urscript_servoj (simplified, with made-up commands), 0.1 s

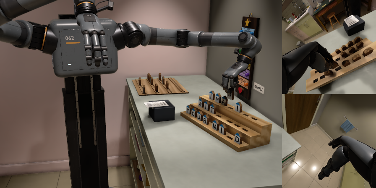R joints 91 55 -52 105 -108 97 -114, 506 -20 1239, 0 0 -100, 100 0 0, 96, tips 17 -13 122, 29 106 123, 6 107 125, -18 107 121. L joints -29 79 34 81 111 -103 -100, 289 637 1008, -6 11 -99, -15 98 12, 7, tips 17 -36 123, 25 -59 125, 6 -59 124, -14 -43 57. Torso joints 712. Base. Camera 1373 -171 1400, -90 30 -30, 32 95 -1
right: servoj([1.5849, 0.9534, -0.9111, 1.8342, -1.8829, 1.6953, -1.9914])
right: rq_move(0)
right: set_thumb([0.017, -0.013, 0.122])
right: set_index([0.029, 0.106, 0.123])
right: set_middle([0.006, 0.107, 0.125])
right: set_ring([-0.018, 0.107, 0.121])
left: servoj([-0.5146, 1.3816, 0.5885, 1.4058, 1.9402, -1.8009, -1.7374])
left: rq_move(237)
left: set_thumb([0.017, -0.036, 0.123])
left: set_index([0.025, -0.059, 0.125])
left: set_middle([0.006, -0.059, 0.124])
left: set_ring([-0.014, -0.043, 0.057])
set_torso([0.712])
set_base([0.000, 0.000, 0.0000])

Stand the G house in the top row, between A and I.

right: servoj([1.5850, 0.9536, -0.9105, 1.8342, -1.8819, 1.6959, -1.9917])
left: servoj([-0.5336, 1.4187, 0.5579, 1.4005, 1.9691, -1.7789, -1.7880])
left: rq_move(255)
left: set_thumb([0.021, -0.061, 0.113])
left: set_index([0.024, -0.046, 0.119])
left: set_middle([0.006, -0.047, 0.119])
set_base([0.000, 0.000, 0.0004])
